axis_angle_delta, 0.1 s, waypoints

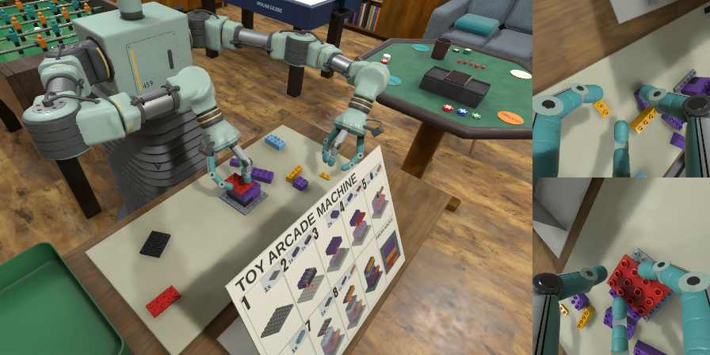R 551 -96 100, 57 1 -82, -82 -3 -57, 41, tips 0 -26 145, 27 13 146, -27 13 146. L 679 147 81, 7 -60 -80, 10 -79 60, 46, tips 0 31 146, 27 -16 147, -27 -15 146. Base. Camera 957 -500 656, -45 56 -69, 75 66 5

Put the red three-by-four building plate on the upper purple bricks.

right position: 0.1 0.0 -1.6; rotation: -0.06 0.96 -0.29 1.7; gripper: 2.7; thumb: 0.0 0.0 0.0; index: -0.6 -0.1 -0.2; middle: 0.6 -0.1 -0.2
left position: 0.0 -0.1 0.0; gripper: 4.7; thumb: 0.0 0.0 0.0; index: 0.0 0.0 0.0; middle: 0.0 0.0 0.0
base: -0.1 0.0 0.0
